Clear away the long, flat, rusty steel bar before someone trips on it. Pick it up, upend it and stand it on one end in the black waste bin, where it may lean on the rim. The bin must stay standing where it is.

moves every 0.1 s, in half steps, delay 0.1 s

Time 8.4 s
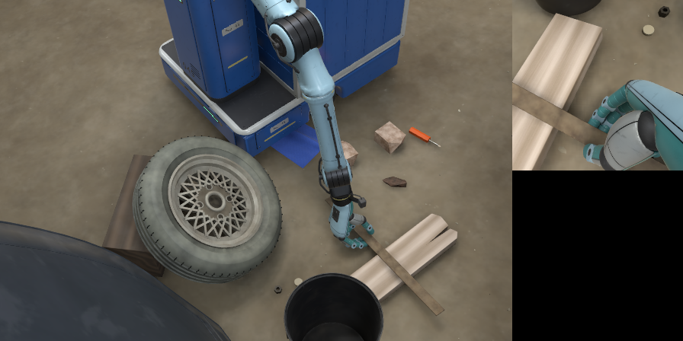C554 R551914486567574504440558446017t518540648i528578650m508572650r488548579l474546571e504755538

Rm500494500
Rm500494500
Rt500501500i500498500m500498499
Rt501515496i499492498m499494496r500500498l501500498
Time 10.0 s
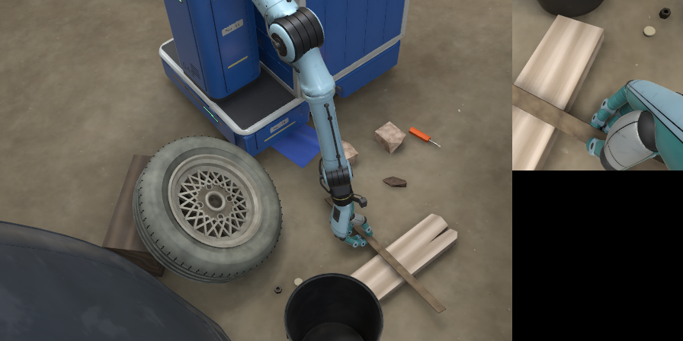C554 R551914485567574504439557445000t518548645i526568647m504563648r489549568l474548562e505755538

R500470506486498524500
R501460507482498533500t501527488i499488496m502482490r499502499l500501499
R504452507479498539500
R505444506479498542500i499486495
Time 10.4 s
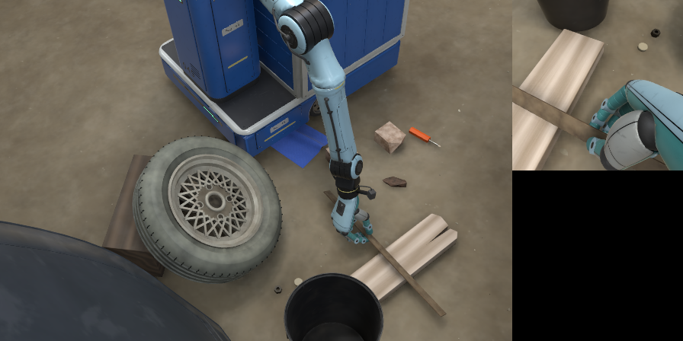C554 R551909486554584497432541439000t519549645i527568648m506562647r488551567l474550561e513748540

R510432499480496543500
R516416491483494543500
R522406485488492543500t499528487i497488495m499485492
R525394480494490544500
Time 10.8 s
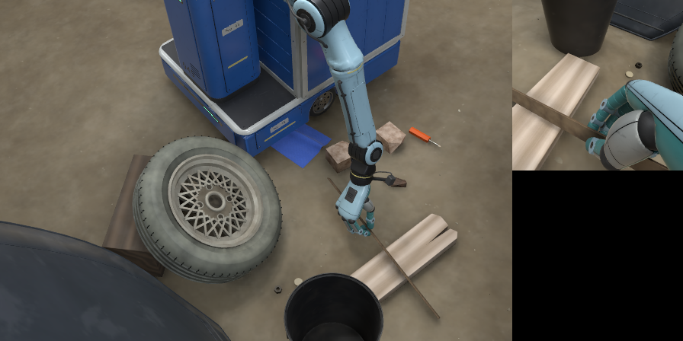C554 R551899485535593490427520435000t519548646i528567648m507560647r488551567l474550561e520742545

R526388478498488542500
R526380476503486538500t498529486m496487493
R526372476507484534500
R524366475513482532500
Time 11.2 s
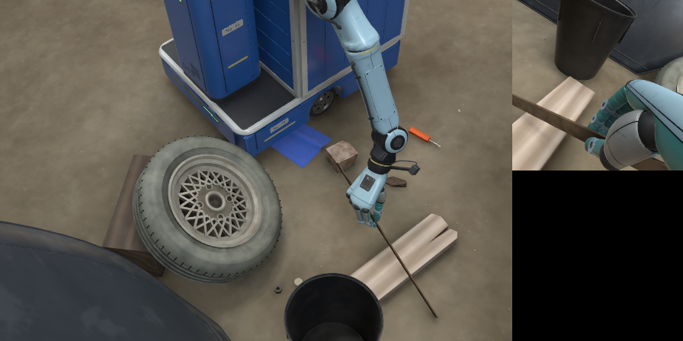C554 R555879481511599492430502428000t520548646i527567647m510561647r488551567l474550561e527728548

R522360477516482529500
R519358477517480528500
R517354474516478526500
R512354472516476526500
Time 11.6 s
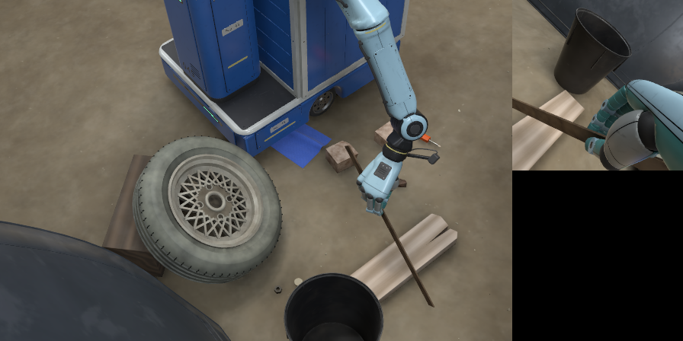C554 R556859478496600501437499422000t520547646i527567647m510560647r488551567l474550560e528716547

R507356469515474525500
R501356469513474526500
R494358467510472526500
R489360467508470526500t497529486i499489495
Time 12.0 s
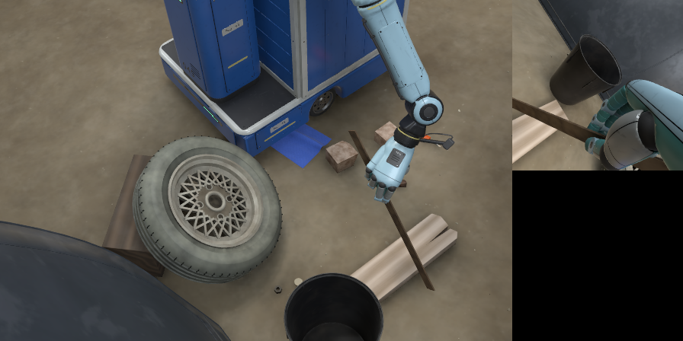C554 R556836474480598508450497413000t520547646i527567647m510560647r488551567l474550560e527700547

R483364467508468526500
R481366468508468526500
R480366467505468526500
R480366467505468526500
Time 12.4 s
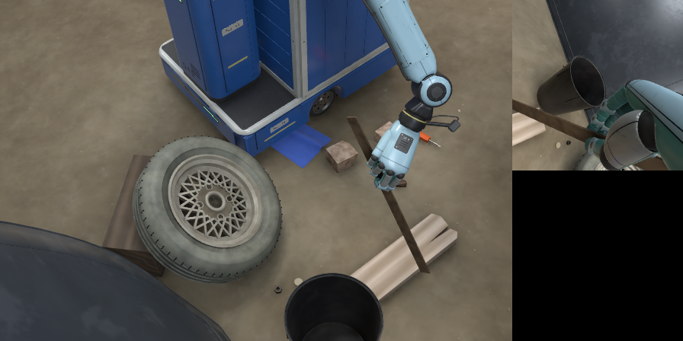C554 R553813468464593508467496406000t520547646i527566647m510561647r488551567l474550560e524685548

R477368464505466526500
R475372461505466526500
R471378456503464524500
R465384451502462526500t496529486i499491496
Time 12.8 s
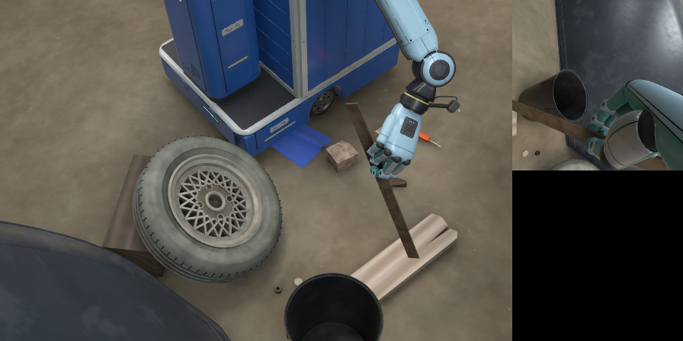C554 R548791462449586502487495401000t520547646i527566647m510561647r488551567l474550560e520671549

R460392445501460524500
R454404436501460524500
R450416432499460523500
R445428423498458521500m496485492
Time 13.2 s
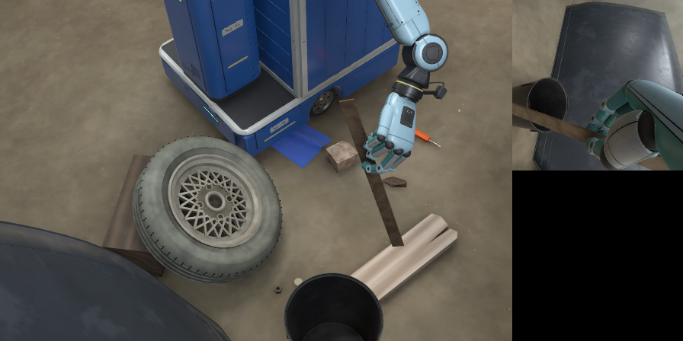C554 R541774452438578490511497401000t520547646i528566647m510561648r488551567l474550560e513660550

R439440417496458520500
R434454411495458518500
R431468408495458515500
R429476405494458514500
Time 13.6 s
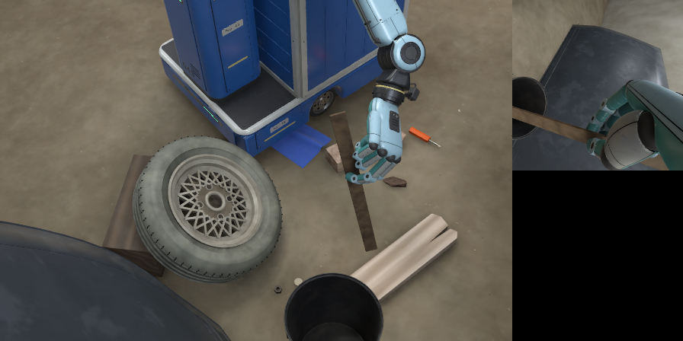C554 R530764437434570474535498406000t518548646i528566647m506562648r488551567l474550560e504653547

R427484404492458512500
R427488407492458512500
R430488410493460510500
R438488418494464508500
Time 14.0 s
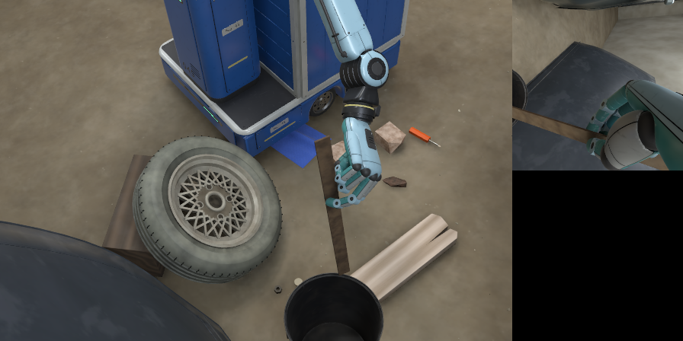C554 R518761420437563455557499418000t518548646i528566647m506562648r488551567l474550560e493651541

R449490433495472507500
R465494453497480506500
R480496475497488503500
Rm500484491
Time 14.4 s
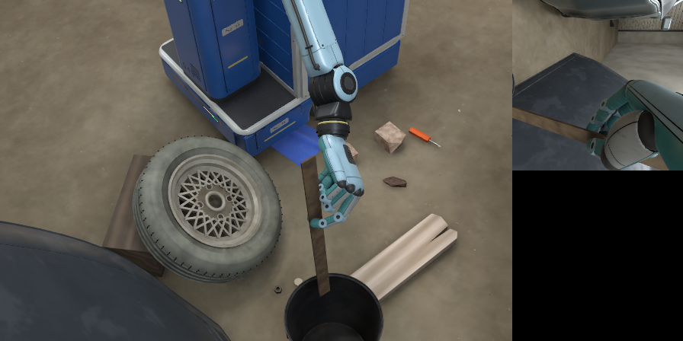C554 R510760409442559444569500428000t518548646i528566647m506562648r488551567l474550560e484651536

R499496499
hold
hold
hold
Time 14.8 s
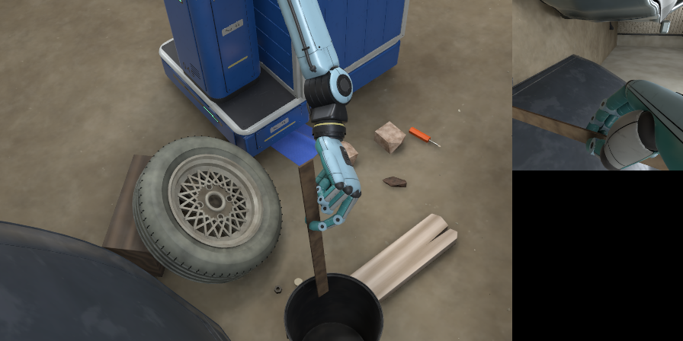C554 R509760408443559443570500429000t519548646i528566647m509562648r488551567l474550560e483651535

hold
R503494500
hold
hold
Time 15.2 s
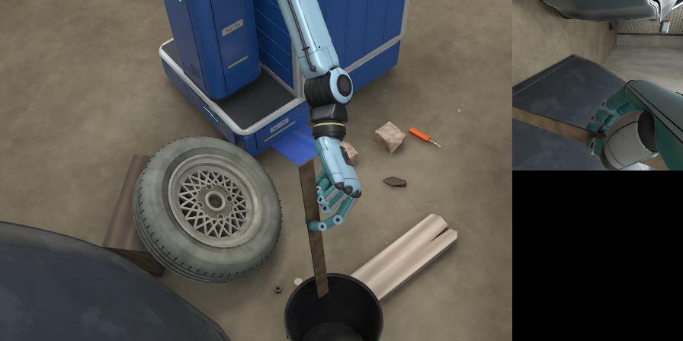C554 R509759408443559443570500429000t519548646i528566647m509562648r488551567l474550560e483651535

hold
R504514504497500503500i498492497
R508534509494500503500
R514566515491500505500
